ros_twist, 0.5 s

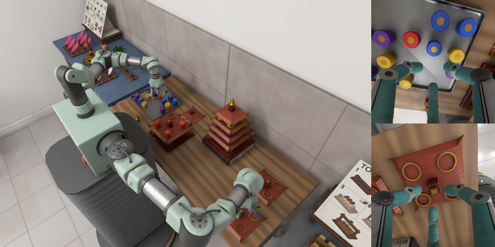R 354 -559 87, 0 0 -100, -70 72 0, 46, tips 0 -31 146, 27 15 146, -26 15 146. L 508 298 97, 0 0 -100, 65 -76 0, 41, tips 0 29 146, 25 -15 146, -25 -14 147. Base. Camera -65 -787 1118, 39 56 -73, 78 -63 -6

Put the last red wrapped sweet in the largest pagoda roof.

right_twist: {linear: {x: 0.000, y: 0.001, z: 0.000}, angular: {x: 0.00, y: 0.00, z: 0.00}}
right_gripper: {position: 0.046}
right_thumb: {thumb_x: 0.000, thumb_y: 0.000, thumb_z: 0.000}
right_index: {index_x: 0.000, index_y: 0.000, index_z: 0.000}
right_middle: {middle_x: 0.000, middle_y: 0.000, middle_z: 0.000}
left_twist: {linear: {x: 0.061, y: 0.081, z: -0.041}, angular: {x: 0.00, y: 0.01, z: -0.17}}
left_gripper: {position: 0.041}
left_thumb: {thumb_x: 0.000, thumb_y: 0.000, thumb_z: 0.000}
left_index: {index_x: 0.000, index_y: 0.000, index_z: 0.000}
left_middle: {middle_x: 0.000, middle_y: 0.000, middle_z: 0.000}
cmd_vel: {linear: {x: 0.000, y: 0.000}, angular: {z: 0.000}}
